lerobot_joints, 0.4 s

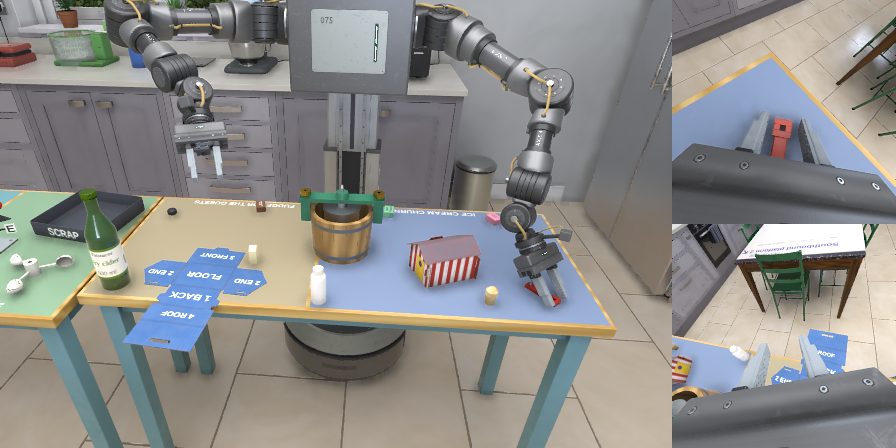R joints 100 53 -120 114 -16 -30 -72, 634 -255 300, 75 34 -57, 42 -91 0, 41. L joints 69 46 -122 71 -24 -40 -27, 606 547 18, 52 45 -73, 65 -76 0, 42. Torso joints 851. Base. Camera 1457 124 702, -85 -10 -52, -12 99 1
{"right_j1.pos": 99.9, "right_j2.pos": 53.4, "right_j3.pos": -120.2, "right_j4.pos": 114.2, "right_j5.pos": -16.0, "right_j6.pos": -29.5, "right_j7.pos": -72.2, "right_grip.pos": 37, "left_j1.pos": 69.4, "left_j2.pos": 46.0, "left_j3.pos": -121.8, "left_j4.pos": 71.0, "left_j5.pos": -23.6, "left_j6.pos": -40.0, "left_j7.pos": -26.7, "left_grip.pos": 38, "t1.pos": 850.8, "forward.pos": 0.0, "left.pos": 0.0, "turn_left.pos": 0.0}

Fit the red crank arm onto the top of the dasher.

{"right_j1.pos": 99.9, "right_j2.pos": 53.4, "right_j3.pos": -120.2, "right_j4.pos": 114.2, "right_j5.pos": -16.0, "right_j6.pos": -29.5, "right_j7.pos": -72.2, "right_grip.pos": 37, "left_j1.pos": 69.3, "left_j2.pos": 45.9, "left_j3.pos": -121.8, "left_j4.pos": 70.9, "left_j5.pos": -23.6, "left_j6.pos": -39.9, "left_j7.pos": -26.7, "left_grip.pos": 0, "t1.pos": 850.8, "forward.pos": 0.0, "left.pos": 0.0, "turn_left.pos": 0.0}
